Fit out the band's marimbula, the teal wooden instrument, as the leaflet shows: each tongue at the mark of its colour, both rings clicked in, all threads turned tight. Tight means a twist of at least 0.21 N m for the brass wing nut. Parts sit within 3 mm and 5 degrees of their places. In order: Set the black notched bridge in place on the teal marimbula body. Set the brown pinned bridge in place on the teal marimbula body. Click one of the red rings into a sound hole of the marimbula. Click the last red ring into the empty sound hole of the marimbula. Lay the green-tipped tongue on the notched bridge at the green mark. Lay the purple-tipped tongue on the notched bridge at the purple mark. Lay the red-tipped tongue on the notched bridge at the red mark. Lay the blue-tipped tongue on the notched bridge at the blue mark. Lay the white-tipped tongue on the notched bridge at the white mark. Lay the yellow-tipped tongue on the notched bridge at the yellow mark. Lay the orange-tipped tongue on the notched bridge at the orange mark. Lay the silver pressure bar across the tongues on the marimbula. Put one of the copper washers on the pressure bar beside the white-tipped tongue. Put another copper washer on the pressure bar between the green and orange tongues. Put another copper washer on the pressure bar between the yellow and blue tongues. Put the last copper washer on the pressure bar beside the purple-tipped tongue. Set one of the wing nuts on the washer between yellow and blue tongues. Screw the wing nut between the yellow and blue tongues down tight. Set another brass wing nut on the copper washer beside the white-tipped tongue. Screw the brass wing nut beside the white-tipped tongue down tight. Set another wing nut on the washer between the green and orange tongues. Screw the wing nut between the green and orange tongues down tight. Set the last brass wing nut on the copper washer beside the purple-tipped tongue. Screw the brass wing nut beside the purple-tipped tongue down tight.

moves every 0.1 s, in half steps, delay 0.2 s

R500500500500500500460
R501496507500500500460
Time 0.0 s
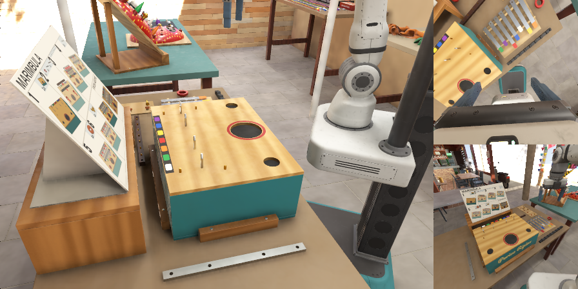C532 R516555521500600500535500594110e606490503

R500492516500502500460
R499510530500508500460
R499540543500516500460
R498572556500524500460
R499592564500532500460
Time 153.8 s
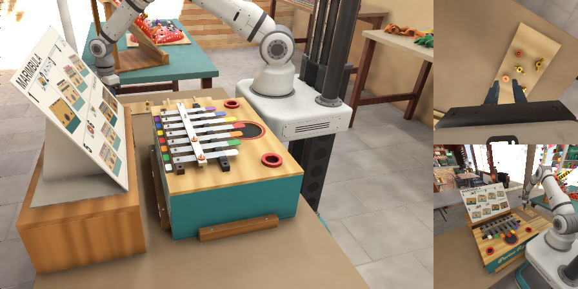C532 R397640547500600500429500571027e467522536

R503526499
R502526501
R502524501
R498516499
R500508500
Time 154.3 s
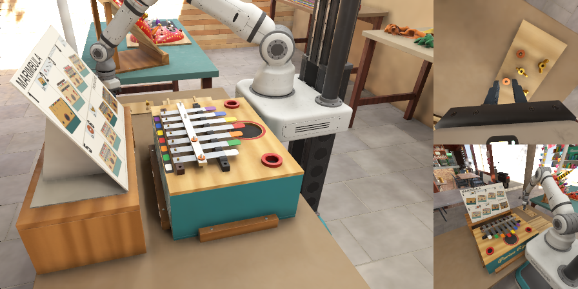C532 R398646547500600500429500571027e465525537

R500504500
hold
hold
R500498500500500500472
hold
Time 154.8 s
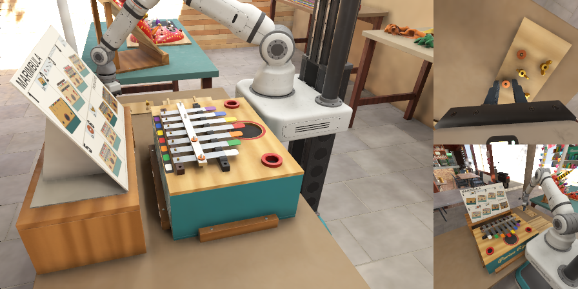C532 R397647547500600500429500571027e465526537

hold
hold
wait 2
R500494500
R501482498
R505466496
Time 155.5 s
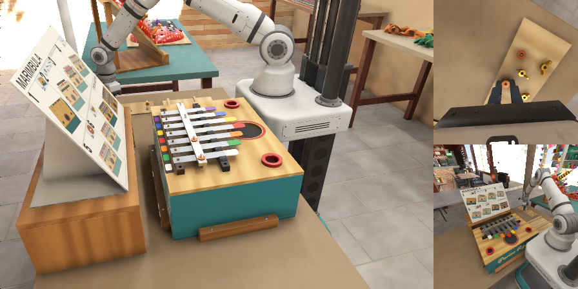C532 R397647547500600500429500571017e465526537

R517448482
R533436466
R552428444
R566426432
R575430420
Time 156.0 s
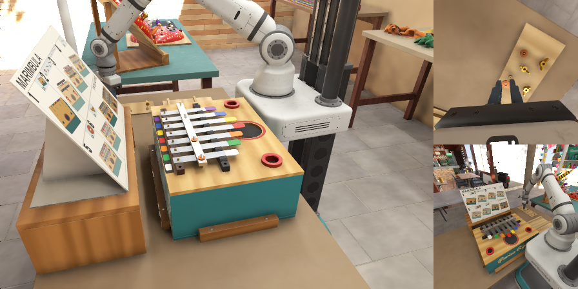C532 R402636542500600500429500571017e472513533

R580434419
R581438417
R582440415
R581444413
R581444413
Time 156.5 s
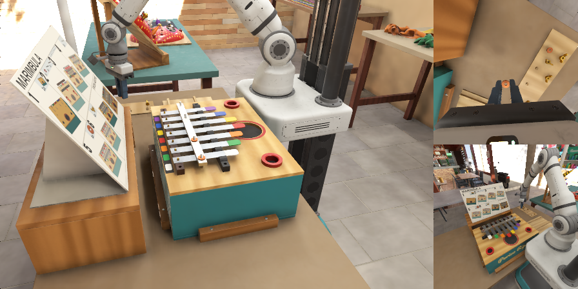C532 R421619522499600500429499571017e490494521

R584448412499500497500
R584450412
R585452410
R585454410
R588458409
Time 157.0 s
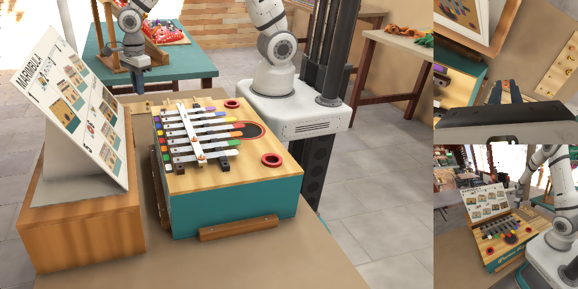C532 R441606499500600501429499571017e509483513

R588462409
R587466407
R588472405
R586482408
R582494415
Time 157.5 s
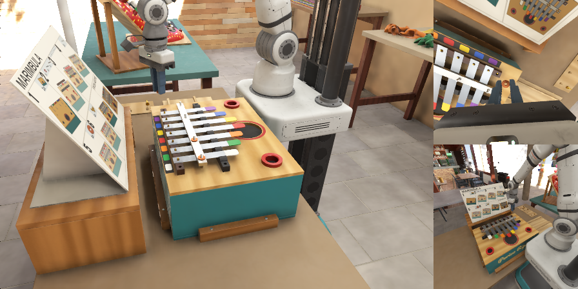C532 R463596476500600501429499571017e526477509

R566514432
R550532448
R527540469
R510538487
R501522498
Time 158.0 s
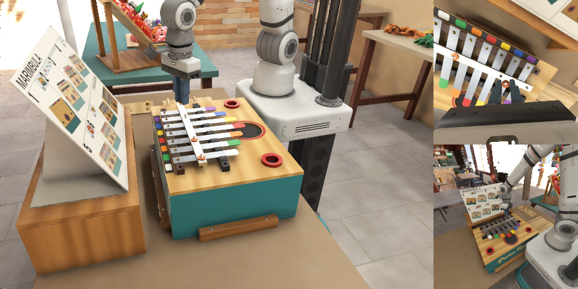C532 R479598458500600501429499570017e530477503

R500508500
hold
hold
R500500500
R500504500
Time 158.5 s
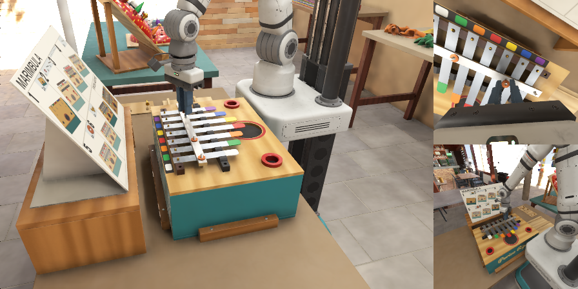C532 R480602457500600500429500571017e528478501

R500506500
R500508500
R500508500
R500510500
R500510500
R500510500
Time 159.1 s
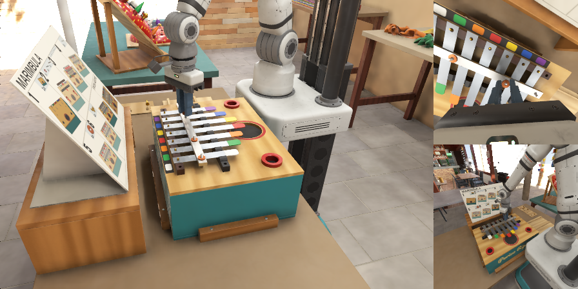C532 R480604457500600500429500571017e527479500

R500510500
R500510500
R500510500
hold
hold
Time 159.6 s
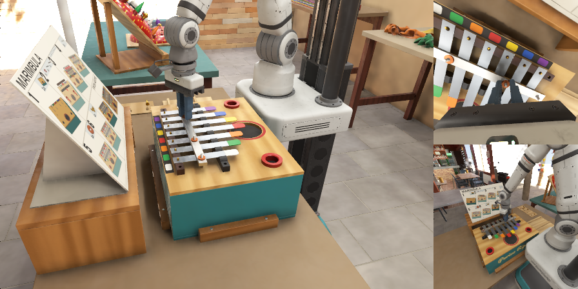C532 R480607457500600500429500571017e525479499

R500502500500500500511
hold
hold
hold
R500500500
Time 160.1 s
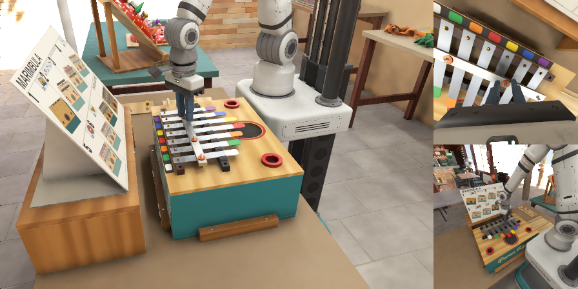C532 R480607457500600500429500570028e525479499

R500486500
R499466502
R488442509
R474434522
R445446545500504500500
R419466567500506500500
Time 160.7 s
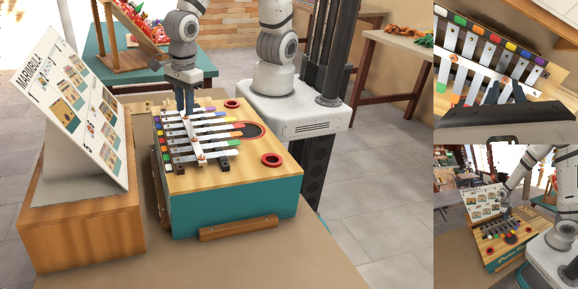C532 R478599458500600500429500571028e530477504

R402488580500506500500
R398502583502506501500
R400512584502508501500
R400518584502508501500
R400524584502508501500
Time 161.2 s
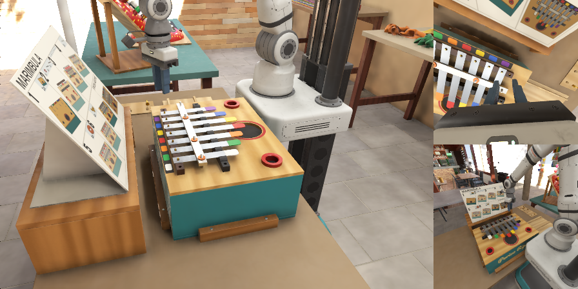C532 R457593476500600500433500574028e521478509

R401528582502506501500
R402532580502506501500
R402536580502508501500
R402538580501508503500
R402542580499508502500
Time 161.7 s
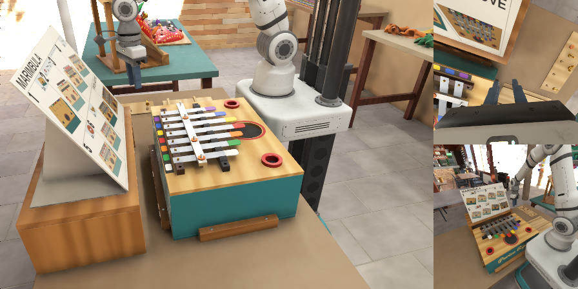C532 R433600498501600500438500578028e503486514

R405544580500508500500
R405548580502508501500
R406552578502506501500
R407554576501506503500
R410560575501508503500
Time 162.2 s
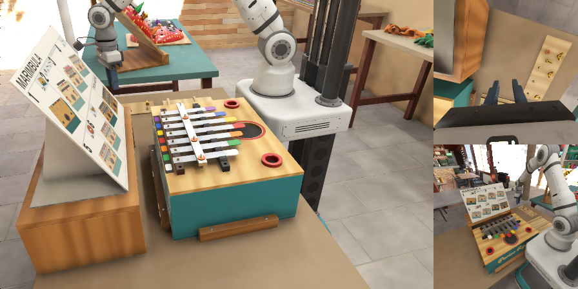C532 R409610518501600500443500582028e483501522

R411564572501508503500
R420570565500506500500
R428572558500506500500
R445572545
R462568531501502503500
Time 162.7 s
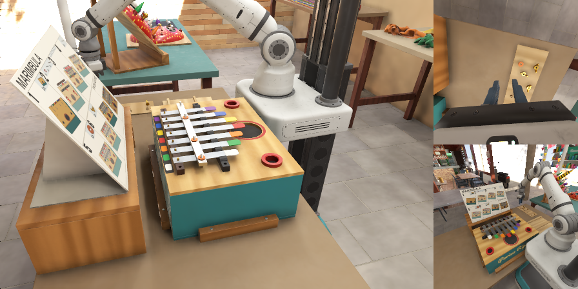C532 R387626537501600500448501586028e466523531

R480556516
R493542505
R498522499
R501510498
hold
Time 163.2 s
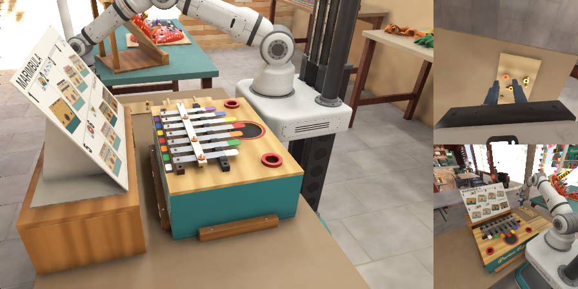C532 R381640543500600500450500586028e460535534

hold
R500508500
R500518500
R500526500
R499526502
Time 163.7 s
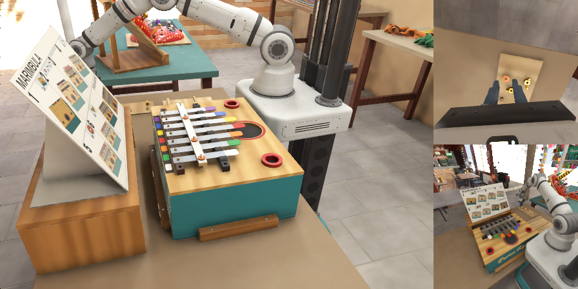C532 R381641543500600500449500586028e460536534

R500524500
R502518501
R500510500
hold
R500500500
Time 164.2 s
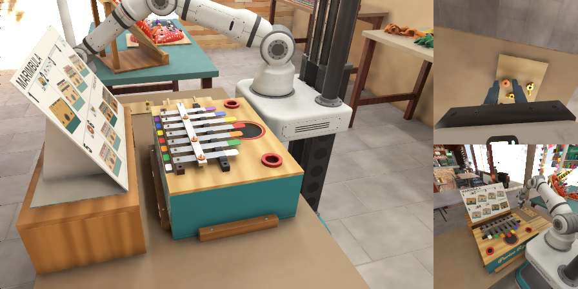C532 R381647543500600500449500586028e458539534

hold
hold
hold
R500500500501502498472
hold
R500500500500500500500
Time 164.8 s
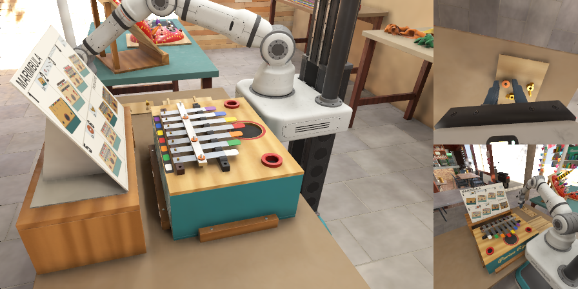C532 R380647543500600500450500587028e458540534

hold
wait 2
R500498500
R500496500
R500488500
R503472499
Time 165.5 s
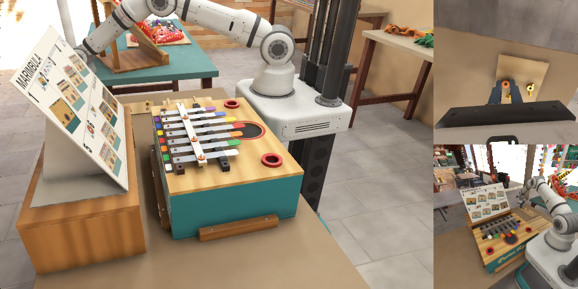C532 R380647543500600500450500587016e458540534

R514454492
R533436477
R556426462
R577420449
R591424441
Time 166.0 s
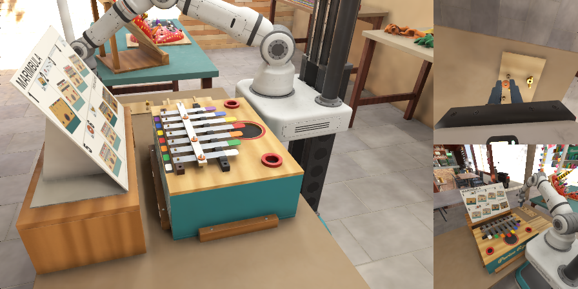C532 R385637540500600500450500587016e464526531

R596428435
R599432434
R600434432
R603436432
R603440432
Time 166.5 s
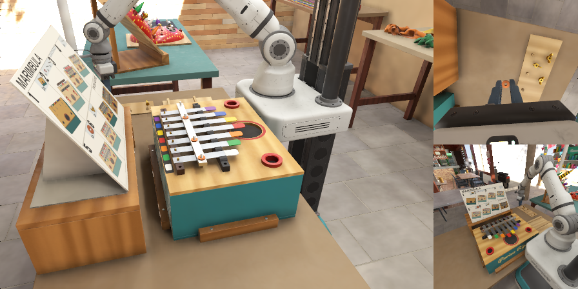C532 R408619524500600500450499587016e483501523

R605444431
R605446431
R606448429
R606452429
R607456427
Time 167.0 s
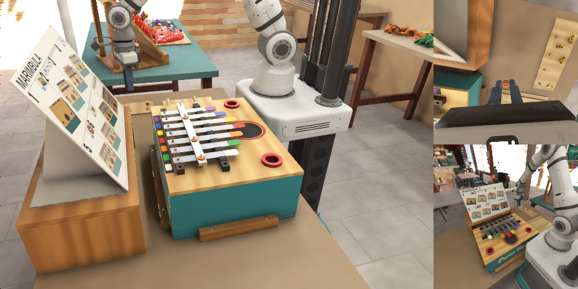C532 R434604506500600501450499587016e506484516

R610462427
R608470426
R607480427
R594498436
R575520448
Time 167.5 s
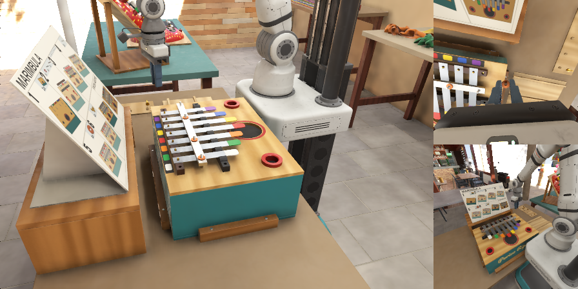C532 R461595487499600501450499587016e528476513

R549536466
R524542481
R507532495
R501516498
R500504500
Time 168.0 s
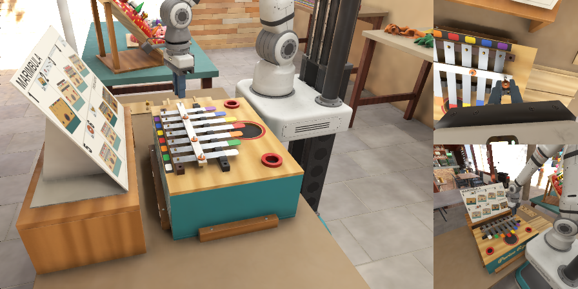C532 R475601477500600500450500587016e530476510

hold
hold
R500500500
R500504500
R499508502
R499510502
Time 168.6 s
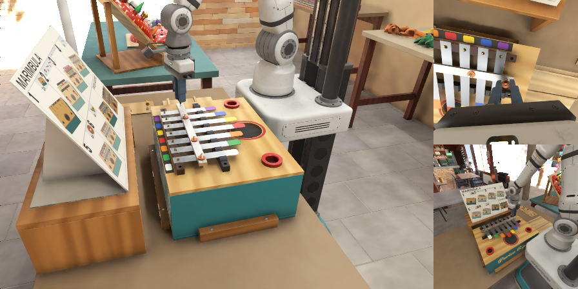C532 R475602477500600500450500587016e529476510

R500508500
R500508500
R500510500
R500512500
R500512500
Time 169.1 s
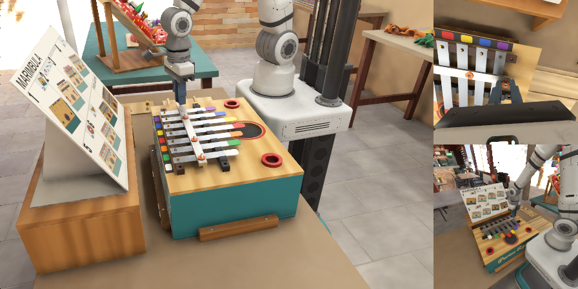C532 R474605478500600500450500587016e527477509

R500510500
R500506500
hold
hold
R500502500500500500511
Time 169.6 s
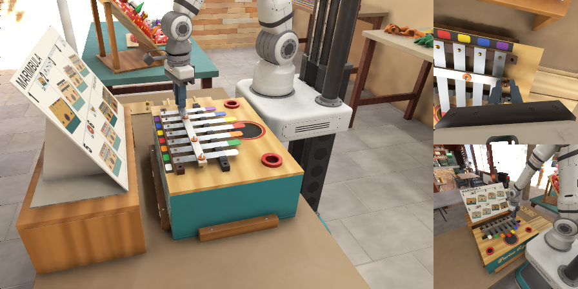C532 R475607478500600500450500587016e526477508

hold
hold
R500502500
R500492500
R500474500
R493456512500496500500
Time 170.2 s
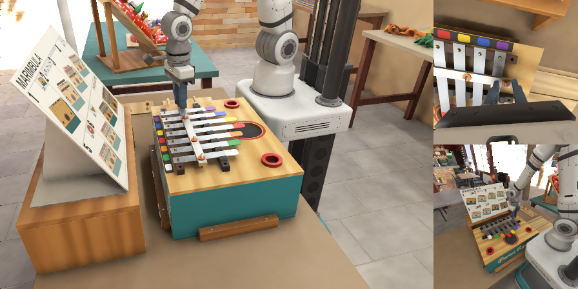C532 R475607478500600500450500587027e526477508

R482446536500492500500
R465458567500480500500
R449482595500464500500
R438504614500452500500
R434518621502448501500
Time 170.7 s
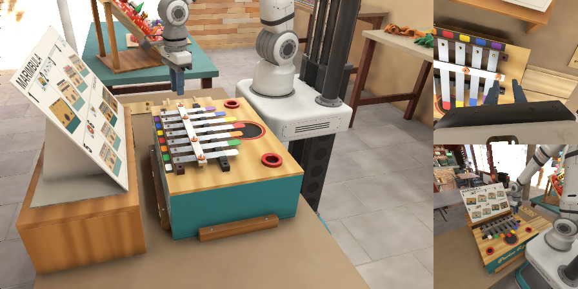C532 R470597487500600500441500581027e531475515

R436528622502446501500
R437534621502446501500
R437538621502446501500
R438544619502446501500
R439548617502446501500
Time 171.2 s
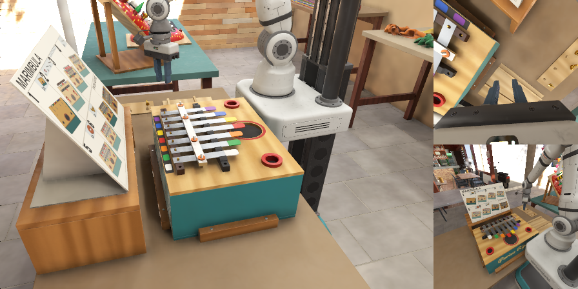C532 R455603517501600499412501547027e517479523

R440552615503446502500
R441558614503446502500
R443564610502446501500
R443570606502448501500
R448576597502448501500
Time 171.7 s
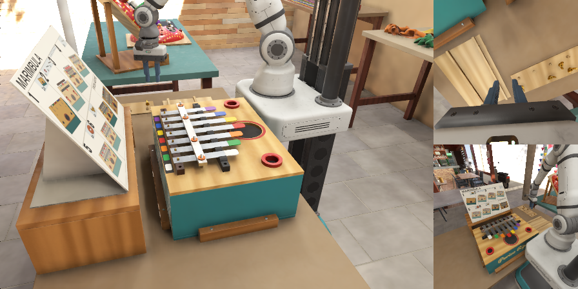C532 R440615547501600500400501501027e498489536

R459578580502456501500
R471578560502468501500
R482570536502480501500
R491556516
R495536504
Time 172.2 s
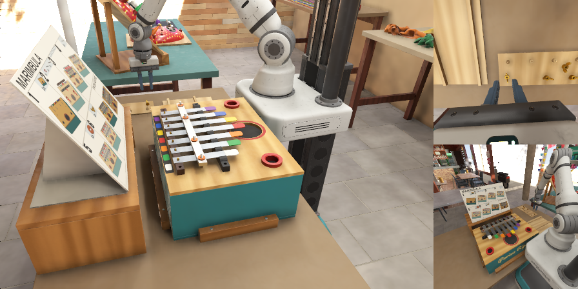C532 R430634567501600500406501465027e483504548

R500516500
hold
hold
R500500500
R500506500
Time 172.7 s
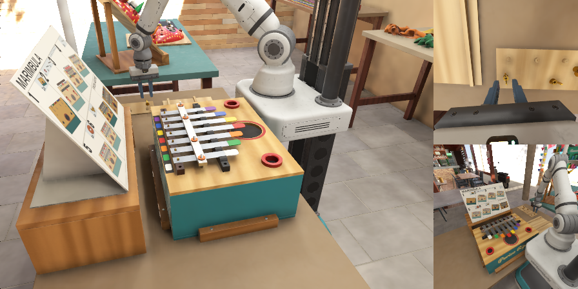C532 R429640568501600500407501463027e481507549

R500518500
R500528500
R500532500
R500528500499500502500
R502524501
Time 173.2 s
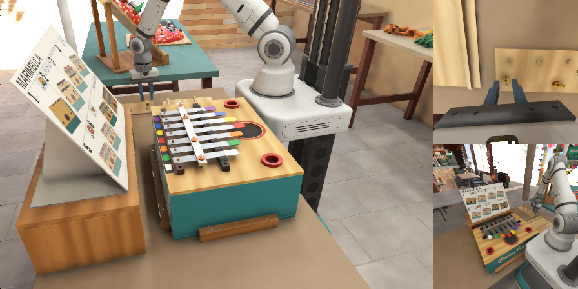C532 R429645568501600500407501463027e478510550

R502516501
R500508500
hold
hold
hold
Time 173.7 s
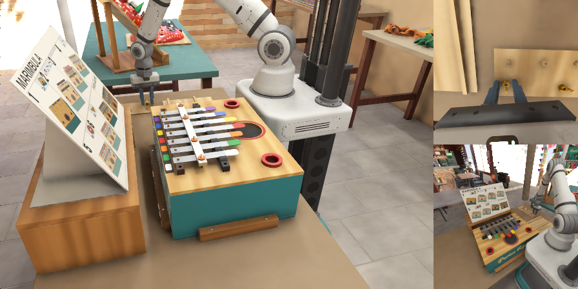C532 R429649568500600500407500463027e477513551

R500500500500500500472
hold
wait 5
R500496500
R500488500
R500472500
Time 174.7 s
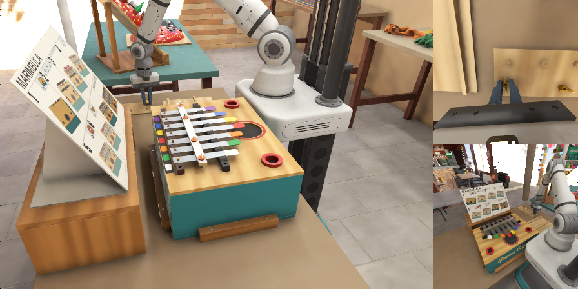C532 R429649568500600500407500463014e477512551

R504452493
R510430483
R521416459500498500500
R531410433500496500500
R540412412501494498500
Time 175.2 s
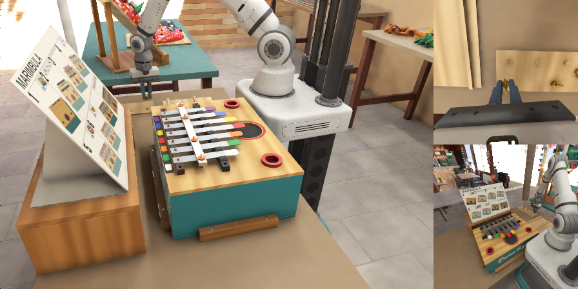C532 R430638566500600500407500463014e484503546

R545420404499494497500
R550428399498494499500
R551434393498494499500
R553438390498494499500
R554442388498494499500
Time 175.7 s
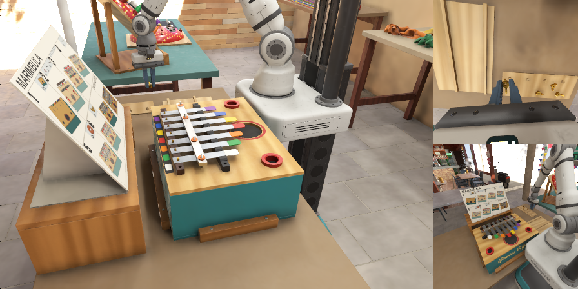C532 R441617543500600501409500459014e502486531

R554446388498494499500
R555450386499494497500
R553454385499494497500
R554456384498494499500
R557458383498494499500
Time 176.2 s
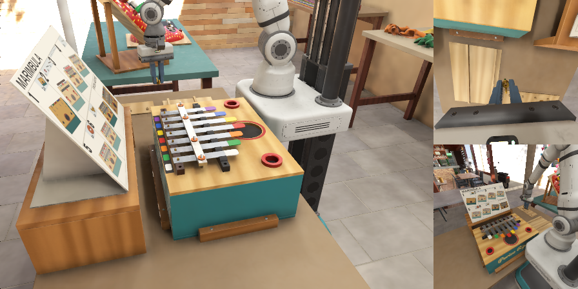C532 R454603514500600501411501454014e520478520

R558462381498494499500
R558468381498494499500
R557474378498494499500
R556484380498494499500
R556496384498494499500
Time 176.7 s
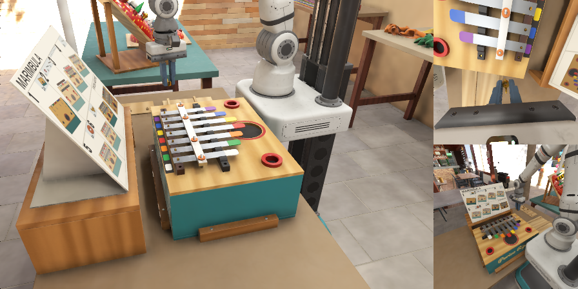C532 R467594484500600501414500449014e532475514

R548512398
R538528420499496497500
R523540446
R511544472498500499500
R503534490
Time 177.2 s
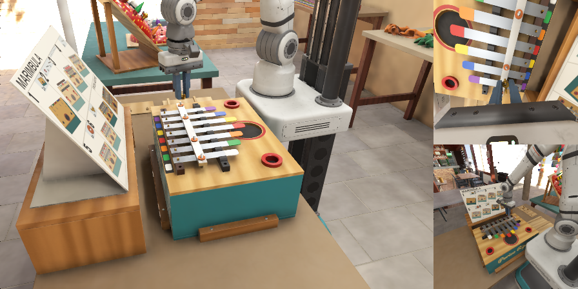C532 R479596460500600501416501446014e531477504

R501516498
hold
hold
R500502500
R500506500
R500508500
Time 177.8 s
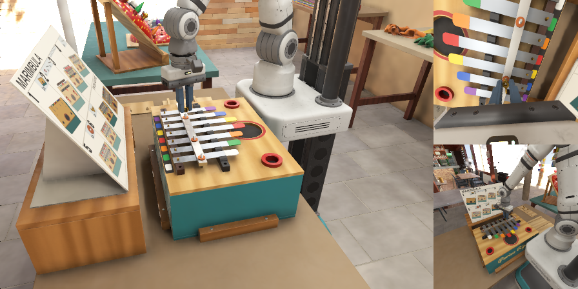C532 R480601457500600500416500446014e528478502

R500510500
R500510500
R500508500
R500506500
R501506503
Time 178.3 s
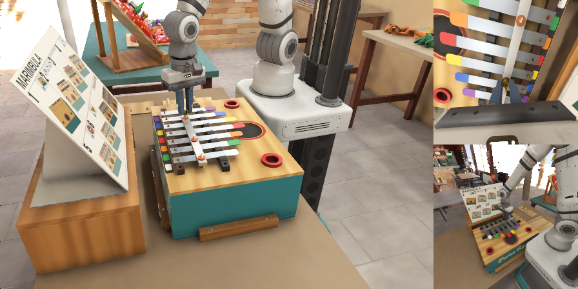C532 R480604457500600500416501446014e527479501

R500506500
R500504500500506500500
R500502500500538500500
R500502500500576500500
R500502500500602500500
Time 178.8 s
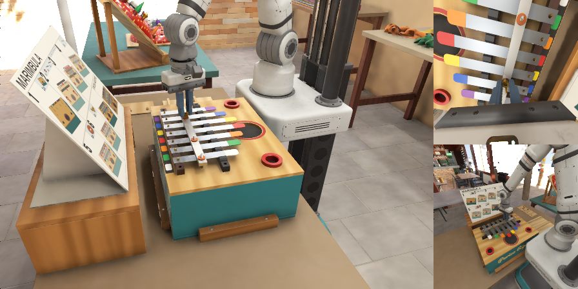C532 R480605457500600500414500449014e527479500

R500502500500614500500
R500502500500618500500
R500502500500612500500
R500502500500574500500
hold
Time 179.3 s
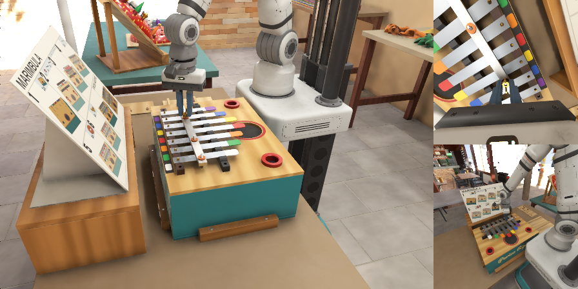C532 R480605457500600500407500538014e527479500

R500502500500506500500
hold
R500502500500500500518
hold
hold
